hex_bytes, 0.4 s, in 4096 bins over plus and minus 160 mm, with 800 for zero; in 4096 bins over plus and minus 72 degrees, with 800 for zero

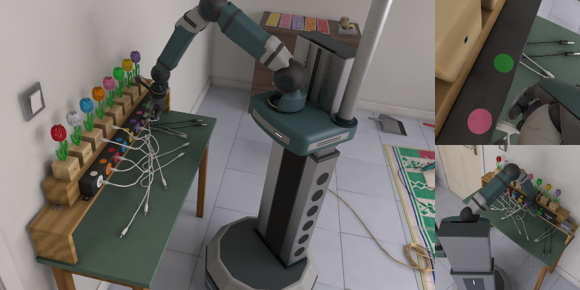R -236 880 1331, -42 78 -47, 34 61 71, 20, tips 17 23 107, 17 71 107, 6 44 74. Base. Camera 1040, 4 59 81, 100 -7 0

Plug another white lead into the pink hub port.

7FE7F37E8800800800C567F78157F07F780F804800800800800800800
